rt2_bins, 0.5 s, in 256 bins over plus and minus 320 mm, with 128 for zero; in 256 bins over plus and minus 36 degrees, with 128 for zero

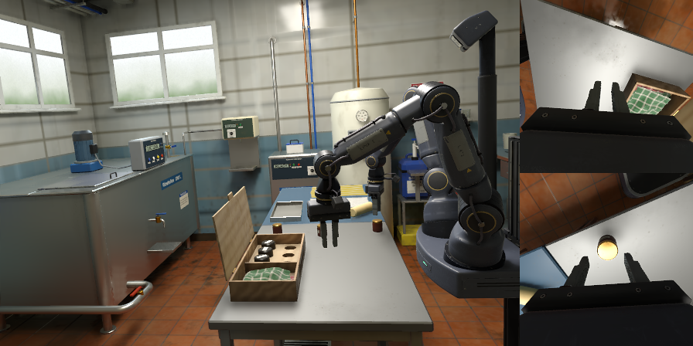R 264 -450 954, 2 -1 -100, 30 95 0, 59. L 473 258 1052, 2 -10 -100, 98 19 0, 18. Base. Camera 468 1398 1433, 16 -98 -15, -99 -15 -8

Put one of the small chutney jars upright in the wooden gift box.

0 129 129 109 128 127 128 124 128 128 128 128 128 128 214 128 128 128
